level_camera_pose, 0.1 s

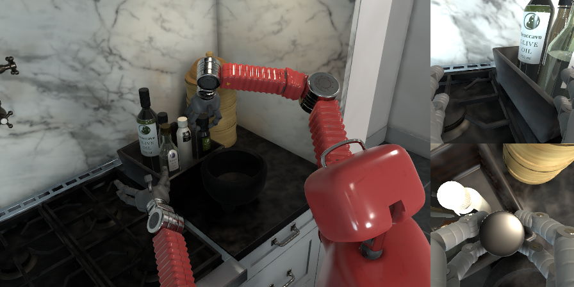R -67 691 1214, -13 91 40, 95 0 32, 27, tips 19 -22 146, 18 21 146, -18 20 146, -18 -20 146. L -247 766 996, -40 10 91, 92 -2 40, 126, tips 18 74 147, 18 -74 147, -18 -74 147, -18 74 146. Camera 907, -2 54 84, 100 4 0
R483673554487591540595500532027t500500500i500500500m500500500r500500500 L438692499460510591592498540126t500500500i500500500m500500500r500500500

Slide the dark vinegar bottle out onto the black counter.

R483670554487591539595500532011t500522490i500468485m500470485r500534484 L438692499460511591592500540126r500503499
